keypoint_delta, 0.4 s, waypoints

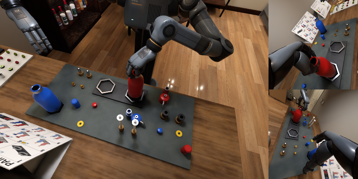R -400 396 511, -1 100 -1, 68 0 -73, 96, tips 17 -13 122, 29 106 123, 6 107 125, -18 107 121. L 29 470 408, 0 100 0, 84 0 54, 31, tips 17 -22 123, 26 -70 125, 6 -69 125, -13 -42 57. Base. Camera 704, 3 83 55, 100 -4 0

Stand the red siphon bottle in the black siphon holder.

R500500500t500500500i500500500m500500500r500500500 L500515500488500492513500508t504474493i499514496m500513496r500499499 B500500500
